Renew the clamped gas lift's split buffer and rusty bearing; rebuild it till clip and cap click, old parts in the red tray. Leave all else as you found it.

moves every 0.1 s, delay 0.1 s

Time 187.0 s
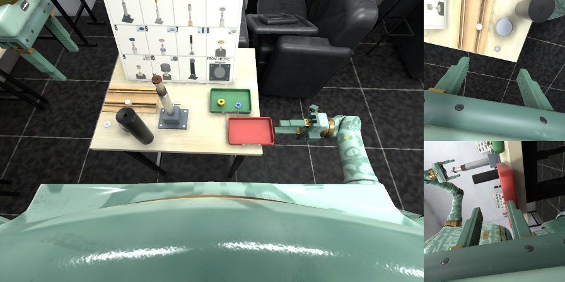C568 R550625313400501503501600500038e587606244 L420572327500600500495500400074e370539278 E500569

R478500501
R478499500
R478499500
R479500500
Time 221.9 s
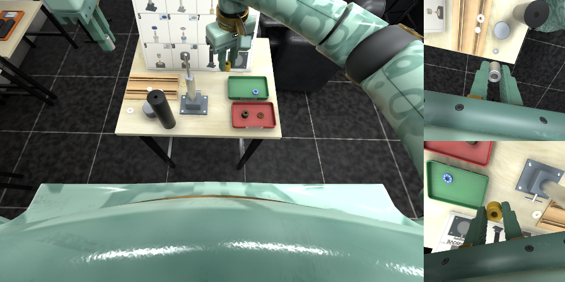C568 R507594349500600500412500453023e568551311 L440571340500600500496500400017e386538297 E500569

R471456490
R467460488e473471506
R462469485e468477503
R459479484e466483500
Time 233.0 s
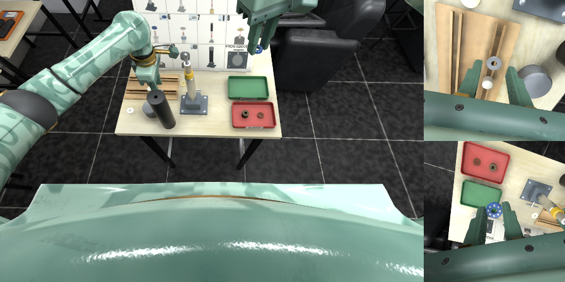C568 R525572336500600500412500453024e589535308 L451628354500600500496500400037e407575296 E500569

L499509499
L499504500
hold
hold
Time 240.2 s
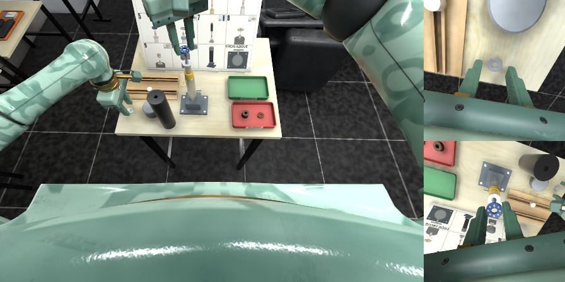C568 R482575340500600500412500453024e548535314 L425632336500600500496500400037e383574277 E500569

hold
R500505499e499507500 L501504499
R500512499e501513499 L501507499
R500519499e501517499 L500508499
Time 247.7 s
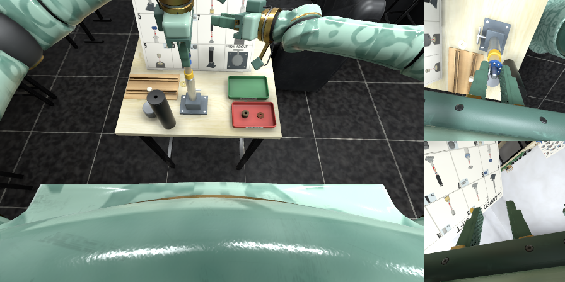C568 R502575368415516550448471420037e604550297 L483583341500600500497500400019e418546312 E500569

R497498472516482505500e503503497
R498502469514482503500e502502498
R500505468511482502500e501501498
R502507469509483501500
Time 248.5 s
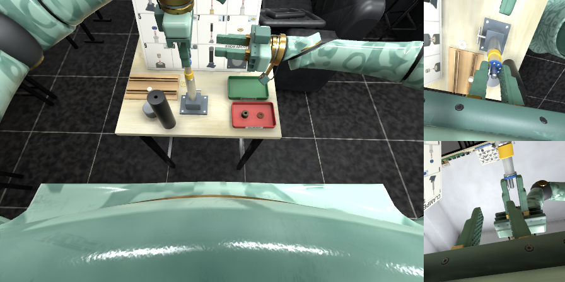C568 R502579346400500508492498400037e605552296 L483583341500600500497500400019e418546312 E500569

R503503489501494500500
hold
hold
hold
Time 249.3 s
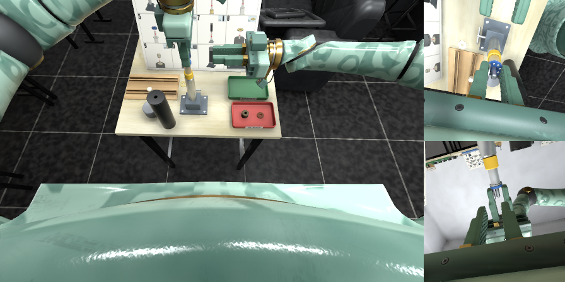C568 R496580342400500501499500400014e601553299 L483583341500600500497500400019e418546312 E500569

R476500500 L500499500
R483499500 L500498500
R492499500
hold
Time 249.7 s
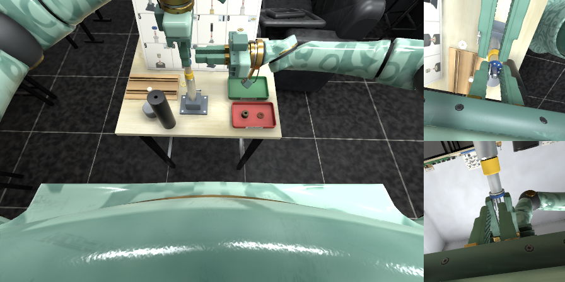C568 R487581342400500501499500400014e596554301 L483583341500600500497500400019e419546312 E500569

hold
R500500499
hold
R499499499
R498499499 L500499500
R497499500 L498499500
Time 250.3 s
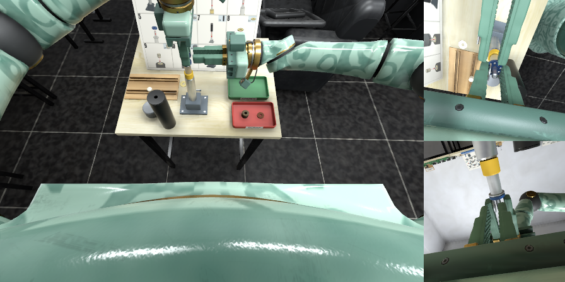C568 R487581342400500501499500400014e596554301 L483583341500600500497500400019e419546312 E500569

R496499500 L495499500
R495499500 L493499500
R495499499 L494499499
R496500499
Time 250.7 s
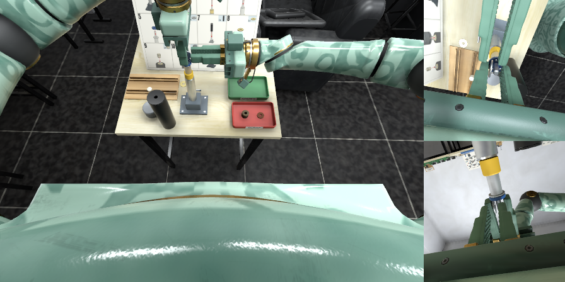C568 R485580343400500501499500400014e594554302 L481583341500600500497500400019e417546312 E500569

L499500500
hold
hold
hold
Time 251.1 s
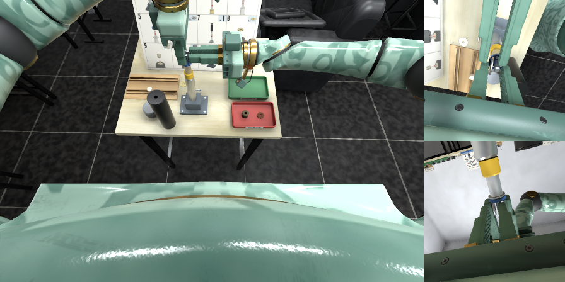C568 R484580343400500501499500400014e594555302 L481583341500600500497500400019e416546312 E500569

R499499499
R499499499501500500486
hold
R500500500500500500500
hold
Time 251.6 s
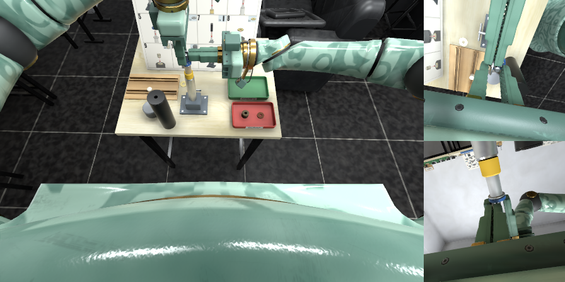C568 R484580343400500501499500400002e594555302 L481583341500600500497500400019e416546312 E500569

hold
hold
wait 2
L500492499500500500522
L500484499
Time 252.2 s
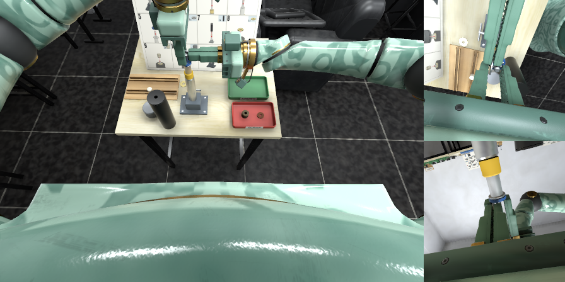C568 R484580343400500501499500400002e594555302 L481582341500600500497500400023e416545312 E500569

R500498499 L501478499
R500496499 L503477500
R500492499 L506479500
R500488500 L507483499
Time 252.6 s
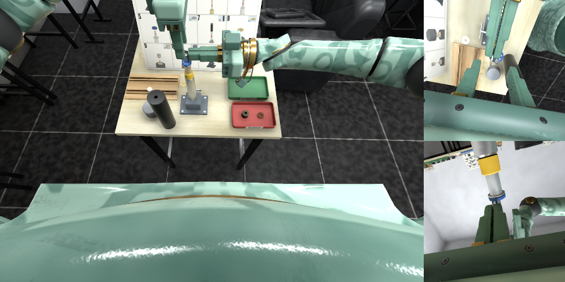C568 R484579342400500501499500400002e594554302 L482573341500600500497500400041e418537313 E500569

R500486499 L504490499
R500487498 L501496499
R500492495
R500496494502500500500
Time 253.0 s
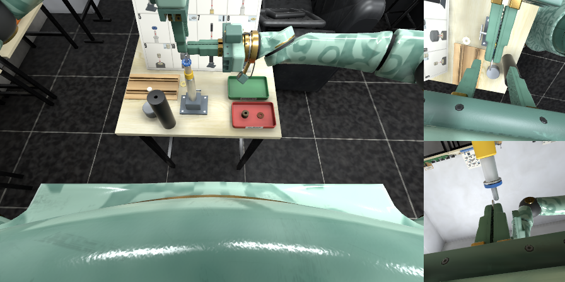C568 R484574342400501501499500400002e596551302 L483571341500600500497500400041e418535313 E500569

R500499495514500500500
R500499498527500500500
R500499499539499500500
R500499499547499500500
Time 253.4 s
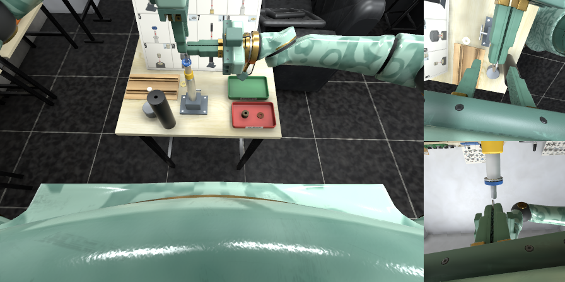C568 R484574341400501501499534406002e597554301 L483571341500600500497500400041e418535313 E500569

R500500499551500500500
R500500499552500501500
R500500500551500500500
R500499500549500500500
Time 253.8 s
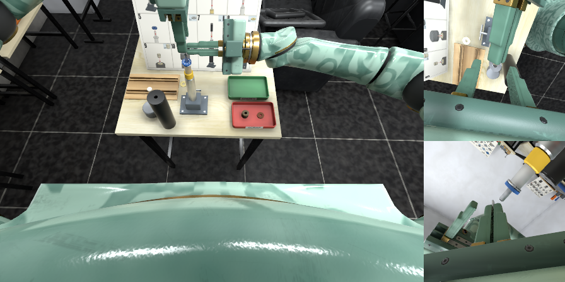C568 R484574341400500501500589454002e597561298 L483571341500600500497500400041e418535313 E500569

R500499499542500500500
R500500499532500500500
R500504499518500500500
R500508499
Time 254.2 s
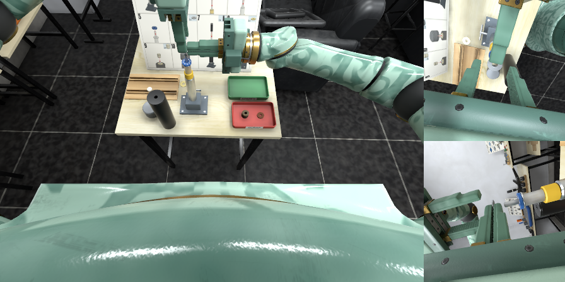C568 R484575341400500502500600499002e596566296 L483571341500600500497500400041e418535313 E500569

R500507499
R500503500500500500500
hold
hold
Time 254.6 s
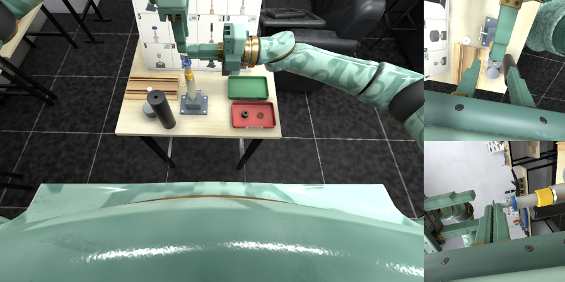C568 R484577341400500502500600500002e596567296 L483571341500600500497500400041e418535313 E500569

R500501499 L500501499500500500496
R500502499 L500504499
R500503500 L500508499
R499503500 L500511500e501513500
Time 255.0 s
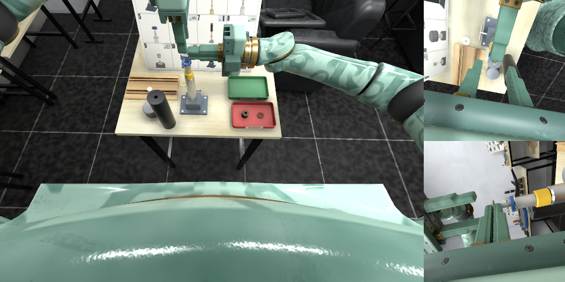C568 R484578341400500502500600500002e596567296 L483572341500600500497500400037e418537313 E500569

R499503499 L500513500
R500503499 L501512499
R501503499 L500511499
R500503499 L500509499
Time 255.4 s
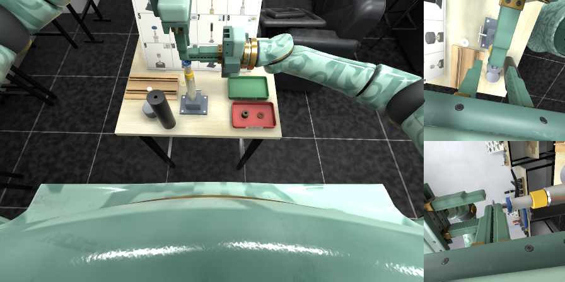C568 R484579341400500502500600500002e595568295 L483577341500600500497500400037e418541313 E500569

L500507499
L500504499
L500502499
hold
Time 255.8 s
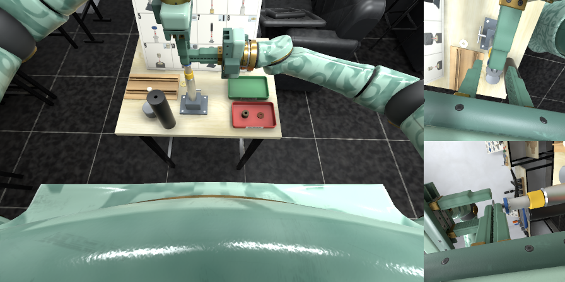C568 R484579341400500502500600500002e595568295 L483580341500600500497500400037e418543313 E500569

hold
hold
L500500499500500500482
hold
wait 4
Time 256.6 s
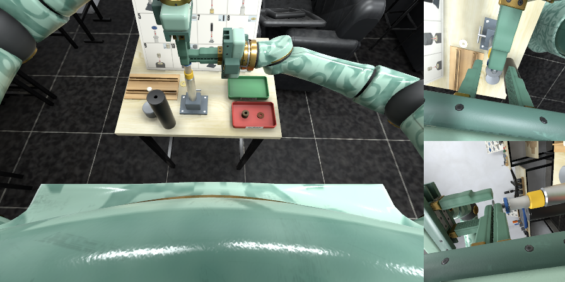C568 R484579340400500502500600500002e595568295 L483580341500600500497500400024e418543313 E500569

L500499500
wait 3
R500500499500500500510
R500500499500500500507
hold
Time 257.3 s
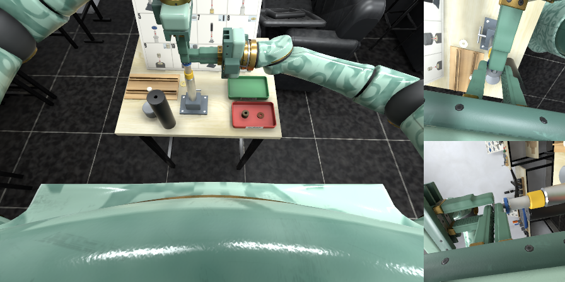C568 R484579341400500502500600500012e595568295 L483580341500600500497500400024e418543313 E500569

hold
R501499500
R503499500
R507499500
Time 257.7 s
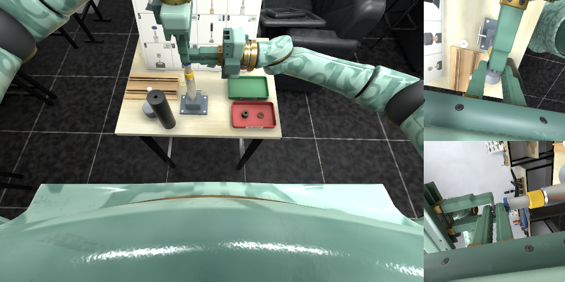C568 R485579341400500502500600500007e596568295 L483580341500600500497500400024e418543313 E500569

R511499499
R517500499
R523500499
R521499500
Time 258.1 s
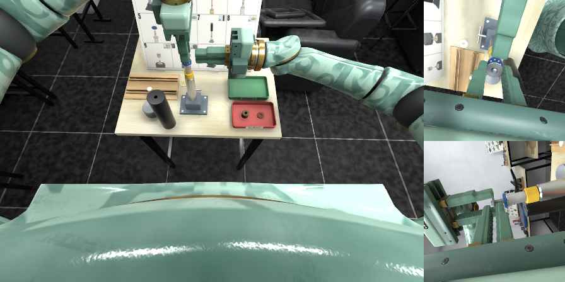C568 R491579340400500502500600500007e600568292 L483580341500600500497500400024e418543313 E500569

R511499500
hold
hold
hold
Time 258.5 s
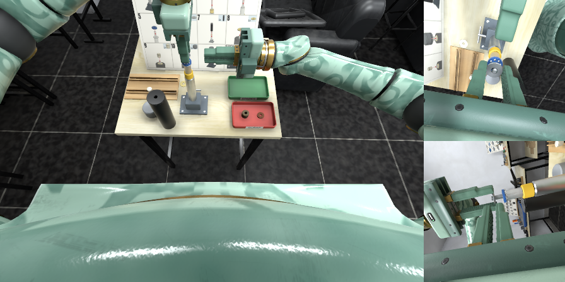C568 R494579340400500502500600500007e602567291 L483580341500600499497499400024e418543313 E500569

R511497497 L500505499
R524495495 L500510499
R537492492 L500509499
R545491491 L500504500
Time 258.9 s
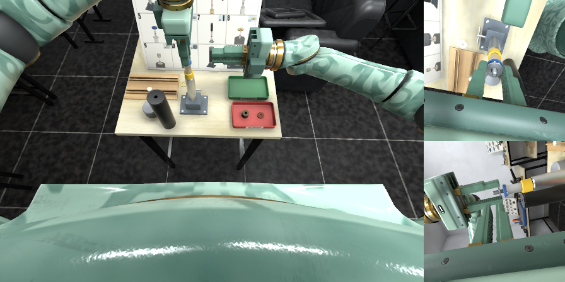C568 R503578339400501502501600500007e608565287 L483583341500600499497499400024e418545312 E500569

R548489489e531483476 L500502499
R547490489 L500501499
R539491492
R528494494
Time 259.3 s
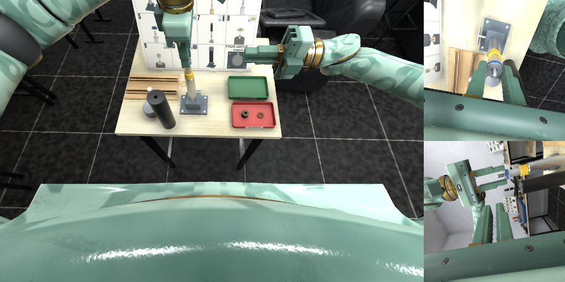C568 R521574335400501502501600500007e619559277 L483583341500600500497500400024e418546312 E500569

R514496497
hold
R500499500
hold
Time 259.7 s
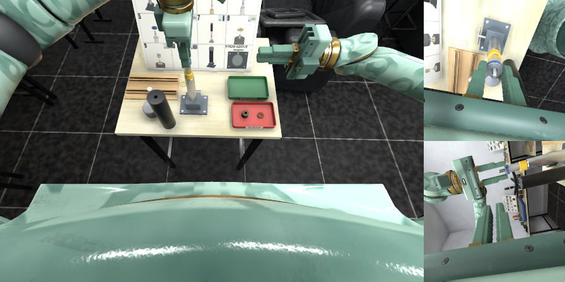C568 R525573334400500502500600500007e621558275 L483583341500600499497499400024e418546312 E500569

L500500500500500500513
R500500499
L500499500
hold
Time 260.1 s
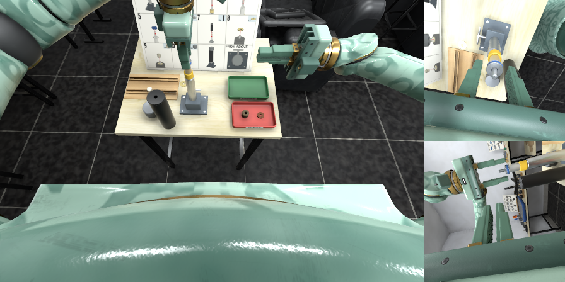C568 R525573334400500502500600500007e621558275 L483583341500600499497499400037e418546312 E500569

hold
L500498499
L500496499
L499486499
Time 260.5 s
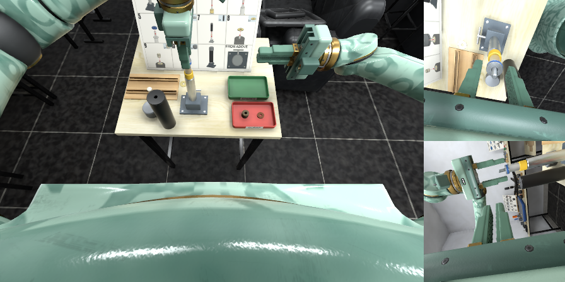C568 R525573334400500502500600500007e621558275 L483583341500600499497499400037e418545312 E500569

L499477499501500500529
L497476497
L492484494500500500500
L485500488e484503495
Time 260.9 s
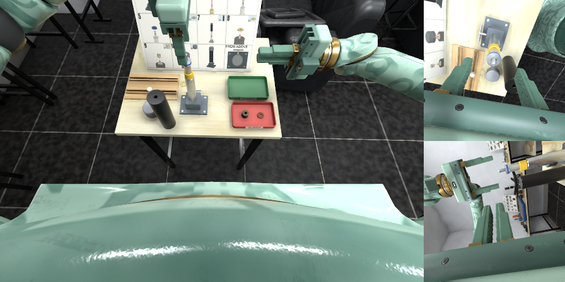C568 R525573334400500502500600500007e621558275 L481574339500600500497500400066e416538313 E500569

L478516482
L473526477
L471529476
L471529475
